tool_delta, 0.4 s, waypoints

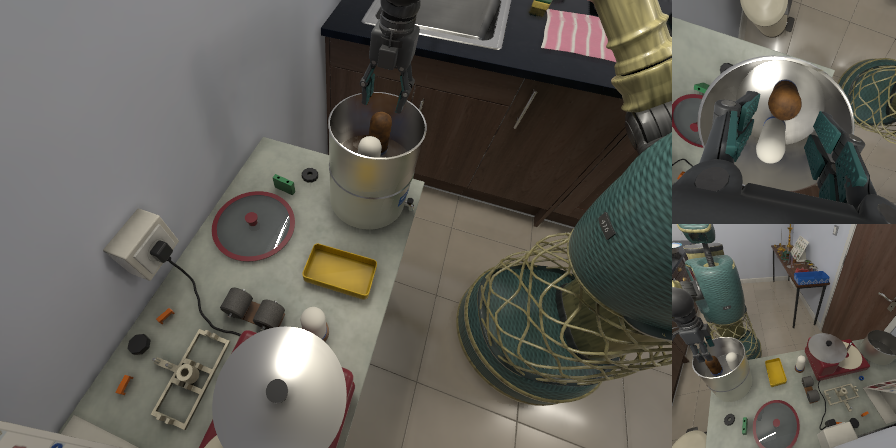R 109 480 635, -2 100 0, 94 2 -35, 64. Camera 805, 0 85 53, 100 0 0

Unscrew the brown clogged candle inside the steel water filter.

R504500584498501505500
